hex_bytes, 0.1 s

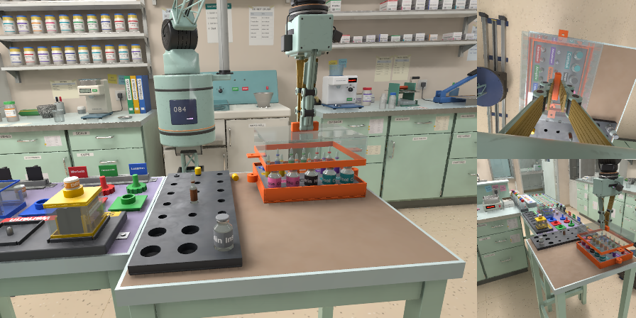R 167 129 763, 0 100 -1, 8 -1 -100, 15. Base. Camera 306, -1 29 96, 100 3 0

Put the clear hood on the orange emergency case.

7F88018537EB811800F31800800800
